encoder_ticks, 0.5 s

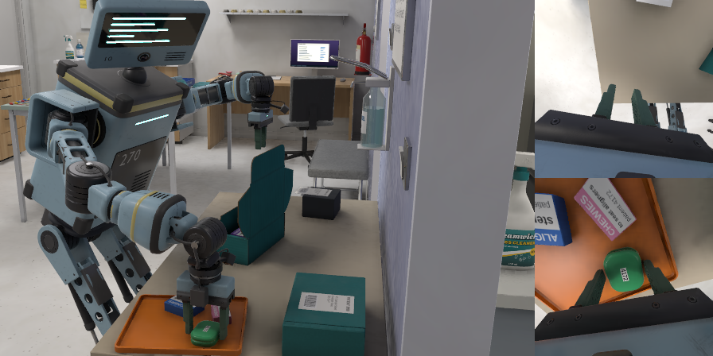R joints 100 45 -85 48 86 -79 -95, 606 -489 24, -1 -1 -100, 99 12 -1, 66. L joints 129 89 -91 131 99 -100 43, 335 400 214, -1 0 -100, 0 -100 0, 28. Torso joints 425. Base. Camera 1147 -1440 672, -38 88 -28, 92 39 1
3182,2565,1083,2590,3021,1148,969,66,3513,3056,1011,3536,3175,910,2538,28,425,0,0,2048

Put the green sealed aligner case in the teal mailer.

3181,2565,1082,2589,3021,1148,969,58,3513,3056,1011,3536,3175,910,2538,28,425,0,0,2048
